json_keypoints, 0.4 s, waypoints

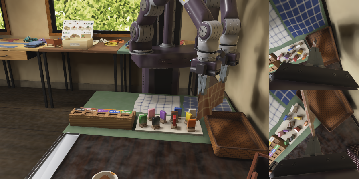R 503 -60 217, 0 0 -100, 81 59 0, 2. L 387 100 216, 0 0 -100, 81 59 0, 2. Base. Camera 1211 -477 525, -91 20 -36, 21 98 0
{"right": {"points": [502.8, -59.6, 337.4, 493.8, -66.6, 217.5, 511.7, -53.7, 217.4]}, "left": {"points": [386.6, 99.7, 335.7, 395.4, 106.5, 215.8, 377.6, 93.6, 215.7]}, "base": [0.0, 0.0, 0.000]}

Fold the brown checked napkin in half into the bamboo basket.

{"right": {"points": [502.6, -59.0, 337.5, 493.6, -66.4, 217.6, 511.9, -53.2, 217.5]}, "left": {"points": [386.9, 100.9, 335.9, 395.6, 107.8, 216.0, 377.9, 94.9, 215.9]}}
